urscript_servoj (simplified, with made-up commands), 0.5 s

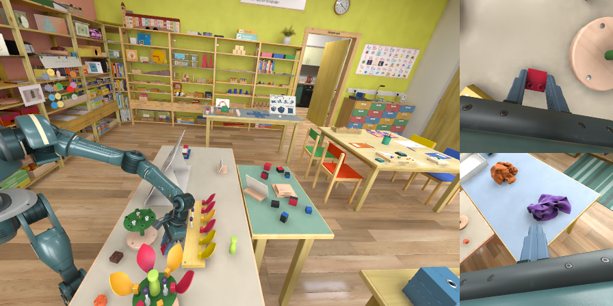R joints 22 72 29 122 -97 96 18, 410 -407 408, 76 12 -64, 15 -99 -1, 0. L joints 59 47 -63 51 -88 88 -111, 514 389 20, -13 -34 -93, -94 34 1, 31. Torso joints 340. Base. Camera 975 99 695, -51 74 -44, 79 60 9
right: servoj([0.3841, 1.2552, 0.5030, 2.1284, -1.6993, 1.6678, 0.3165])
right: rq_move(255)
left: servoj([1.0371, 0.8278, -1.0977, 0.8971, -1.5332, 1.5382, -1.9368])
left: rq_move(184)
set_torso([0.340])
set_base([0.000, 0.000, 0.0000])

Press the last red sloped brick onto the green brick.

left: servoj([1.0715, 0.8753, -1.0781, 0.9710, -1.5182, 1.5675, -1.8111])
left: rq_move(255)
